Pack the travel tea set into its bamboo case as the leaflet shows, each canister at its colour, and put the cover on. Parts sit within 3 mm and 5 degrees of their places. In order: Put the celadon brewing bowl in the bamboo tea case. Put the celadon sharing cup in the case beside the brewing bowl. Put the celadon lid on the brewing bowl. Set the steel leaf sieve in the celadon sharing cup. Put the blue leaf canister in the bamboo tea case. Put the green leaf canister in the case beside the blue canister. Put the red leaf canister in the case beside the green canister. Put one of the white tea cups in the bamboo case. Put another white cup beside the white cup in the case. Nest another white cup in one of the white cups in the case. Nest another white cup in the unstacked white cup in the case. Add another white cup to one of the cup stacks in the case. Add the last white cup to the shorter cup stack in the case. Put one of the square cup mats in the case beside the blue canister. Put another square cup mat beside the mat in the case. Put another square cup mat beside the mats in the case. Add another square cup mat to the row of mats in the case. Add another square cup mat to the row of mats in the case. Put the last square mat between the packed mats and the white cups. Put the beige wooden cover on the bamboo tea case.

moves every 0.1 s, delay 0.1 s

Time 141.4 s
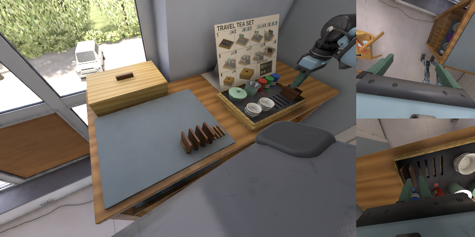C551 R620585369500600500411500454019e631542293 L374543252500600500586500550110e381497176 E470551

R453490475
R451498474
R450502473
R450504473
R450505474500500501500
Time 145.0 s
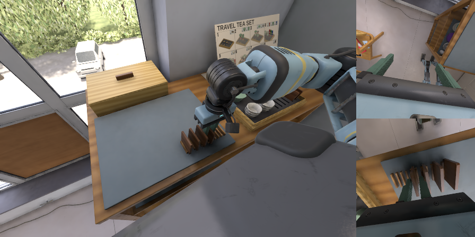C551 R522599315500600500411500455009e599546325 L374542252500600500586500550110e381496176 E470551

hold
R500498500
R500487501e500491500
R503476502
R515469508
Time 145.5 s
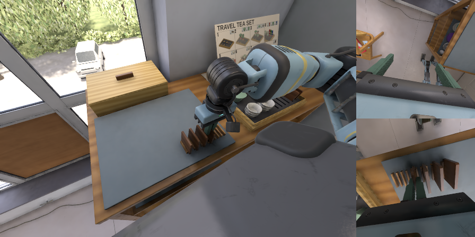C551 R522595316500600500411500455005e600543325 L374542252500600500586500550110e381496176 E470551

R528469515
R539476521
R545486524
R548493525
R548496525
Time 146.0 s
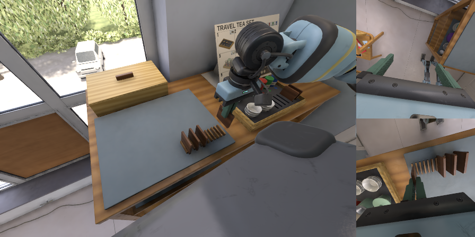C551 R541583326499600500411499455005e618541310 L374542252500600500586500550110e381497176 E470551

R548497525
R548497525
R548497526
R548497526500499499500
R548497525
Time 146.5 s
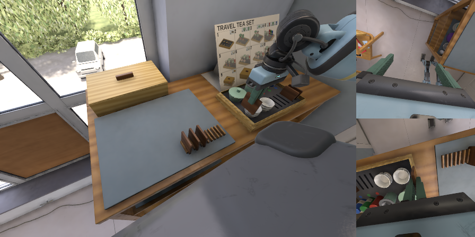C551 R567581340499600500411499455005e630541295 L374542252500600500586500550110e381497176 E470551

R548498525e509502486
R548498525e507504490
R547497525
R548498525
R548500526
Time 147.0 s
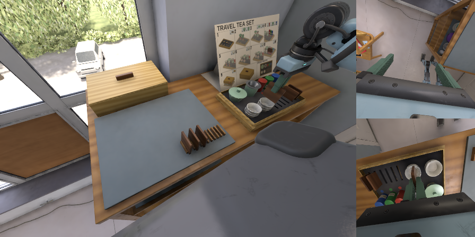C551 R593580354499600500411499454005e633542290 L374542252500600500586500550110e381497176 E470551

R547502526500500499500
R545507525
R539516521
R530523516
R517521510
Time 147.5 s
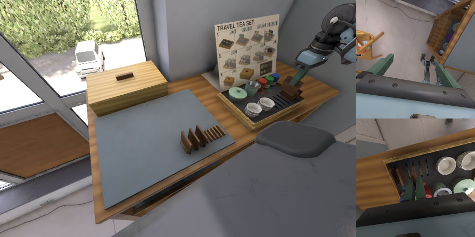C551 R616585366499600499411499454005e632542292 L374542252500600500586500550110e381497176 E470551

R506516505
R500510502
hold
hold
R500500500
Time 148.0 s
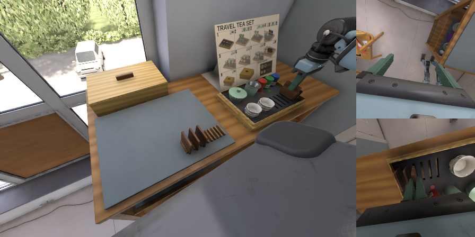C551 R619591369500600500411500454005e632542292 L374542252500600500586500550110e381497176 E470551

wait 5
R500503500
R500506501
R500508500
R500509500
R500510500
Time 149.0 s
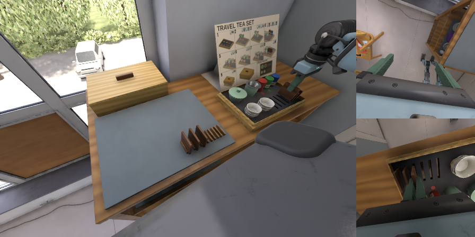C551 R619594369500600500411500454005e632542292 L374542252500600500586500550110e381497176 E470551

R500511500
R500510500
R500509500
R500506500
hold
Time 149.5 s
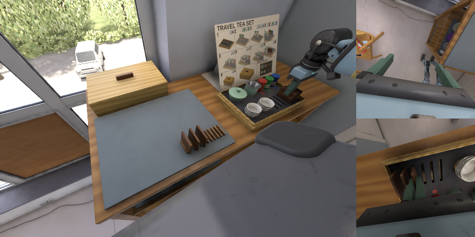C551 R619599369500600500411500454005e632542292 L374542252500600500586500550110e381497176 E470551

hold
hold
R500499500500500500510
hold
R500500500
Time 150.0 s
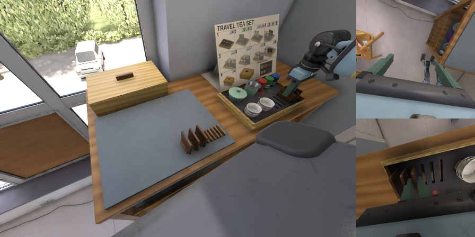C551 R619599369500600500411500454015e632542292 L374542252500600500586500550110e381497176 E470551

hold
R500494500
R500482500
R496470498
R488462494e501501499
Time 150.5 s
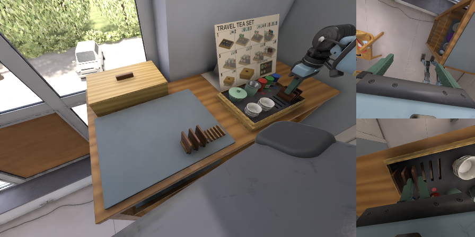C551 R619592368500600500411500454015e632542292 L374542252500600500586500550110e381497176 E470551

R476464488500500500504e502501498
R465474482e502501496
R458485477e503500495
R455494475e502501496
R453499475e501501499
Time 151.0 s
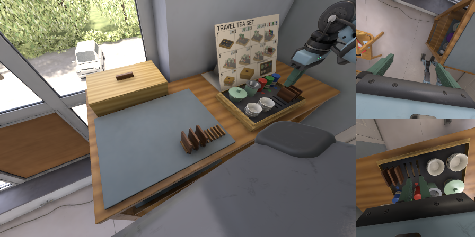C551 R600579358500600500411500454019e633542290 L374542252500600500586500550110e381496176 E470551

R453503476
R452505476
R453506475
R453506475
R453506475
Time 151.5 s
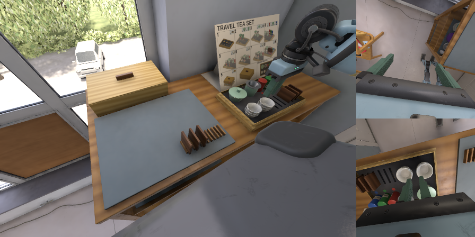C551 R575581344501600500411501454019e631542293 L374542252500600500586500550110e381496176 E470551

R452506475500500501500
R453506475
R453506475
R454505476
R453505475e474498531 Le500500499
